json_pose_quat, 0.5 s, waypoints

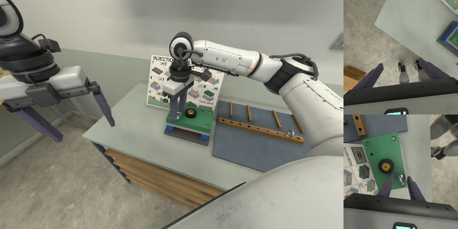R 462 -198 141, 0 0 -100, -49 87 0, 46. L 436 115 224, 0 0 -100, 0 -100 0, 128. Base. Camera 145 -32 488, 65 -28 -70, -39 -92 0
{"right": {"position": [0.462, -0.198, 0.141], "rotation": [0.002, 0.251, -0.968, -0.002], "gripper": 0.046}, "left": {"position": [0.436, 0.115, 0.224], "rotation": [0.000, 1.000, 0.001, 0.000], "gripper": 0.128}, "base": [0.000, 0.000, 0.000]}

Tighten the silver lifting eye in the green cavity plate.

{"right": {"rotation": [0.002, 0.387, -0.922, -0.002], "gripper": 0.003}, "left": {"position": [0.436, 0.115, 0.223]}}
